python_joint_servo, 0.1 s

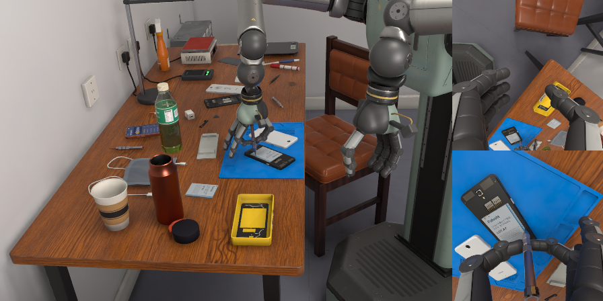R joints 106 32 -116 107 -73 7 168, 498 -178 59, -1 -7 -100, 100 -8 -1, 5, tips 0 -13 129, 23 81 144, 0 10 131, -23 81 144. L joints 139 55 -126 125 -76 15 -26, 472 291 216, 18 0 -98, 98 -2 18, 52, tips 0 36 145, 23 -34 146, 0 -34 146, -23 -34 146. Torso joints 629. Base. Camera 1056 971 770, -33 -80 -49, -90 42 -8
right.servo_j([1.842, 0.554, -2.025, 1.867, -1.277, 0.122, 2.927])
right.gripper.move(0.005)
right.move_thumb(0.000, -0.013, 0.129)
right.move_index(0.023, 0.081, 0.144)
right.move_middle(0.000, 0.010, 0.131)
right.move_ring(-0.023, 0.081, 0.144)
left.servo_j([2.429, 0.964, -2.202, 2.186, -1.318, 0.262, -0.449])
left.gripper.move(0.052)
left.move_thumb(0.000, 0.036, 0.145)
left.move_index(0.023, -0.034, 0.146)
left.move_middle(0.000, -0.034, 0.146)
left.move_ring(-0.023, -0.034, 0.146)
torso.move(0.629)
base.move(0.000, 0.000, 0.000)

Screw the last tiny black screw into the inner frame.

right.servo_j([1.840, 0.554, -2.025, 1.866, -1.277, 0.121, 2.930])
right.gripper.move(0.000)
right.move_thumb(0.000, 0.008, 0.112)
right.move_index(0.023, 0.082, 0.144)
right.move_middle(0.000, -0.023, 0.098)
right.move_ring(-0.023, 0.082, 0.144)
left.move_middle(0.000, -0.034, 0.147)
left.move_ring(-0.023, -0.034, 0.147)
